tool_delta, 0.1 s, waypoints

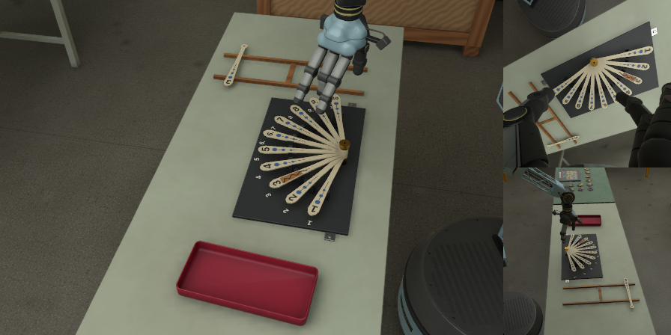R 183 781 1047, 0 100 0, -65 0 -76, 113, tips 0 -72 176, 30 125 157, 0 64 178, -30 125 157. Camera 1008, -2 71 70, 100 4 0

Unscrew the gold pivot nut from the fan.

R532506521500500542477t500510500m500486500
